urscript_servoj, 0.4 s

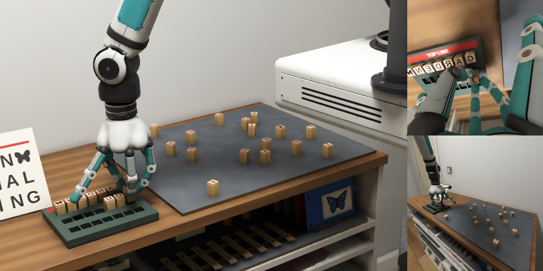R joints -38 51 101 0 27 -160, 474 321 904, 0 0 -100, -95 -30 0, 17, tips 0 -16 147, 110 -35 132, 10 14 147, -10 14 148, -110 -35 132. Torso joints 840. Base. Camera -535 853 1444, 76 -54 -36, -59 -80 -4
servoj([-0.6581, 0.8963, 1.7651, -0.0028, 0.4776, -2.7857])
rq_move(228)
set_thumb([0.000, -0.016, 0.147])
set_index([0.110, -0.035, 0.132])
set_middle([0.010, 0.014, 0.147])
set_ring([-0.010, 0.014, 0.148])
set_little([-0.110, -0.035, 0.132])
set_torso([0.840])
set_base([0.000, 0.000, 0.0000])

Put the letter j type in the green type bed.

servoj([-0.6573, 0.9310, 1.7503, -0.0026, 0.4562, -2.7869])
rq_move(252)
set_thumb([0.000, -0.014, 0.146])
set_middle([0.009, 0.013, 0.146])
set_ring([-0.008, 0.012, 0.146])
set_little([-0.110, -0.036, 0.131])
